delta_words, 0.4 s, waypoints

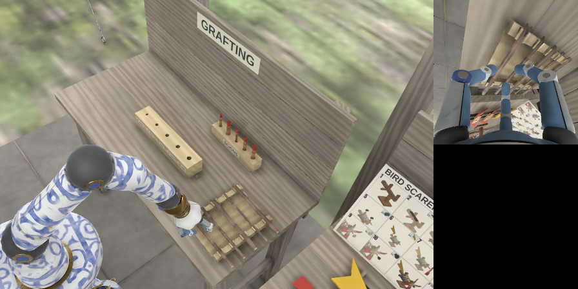R -2 1227 641, 37 92 12, 73 -37 58, 36, tips 0 -26 147, 23 13 147, -23 13 147. Base. Camera 2067, 3 78 63, 100 -4 0

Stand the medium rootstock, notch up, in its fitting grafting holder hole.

R right 21 down 42 away 4 tipaway 0 close 1i500500500m500500500
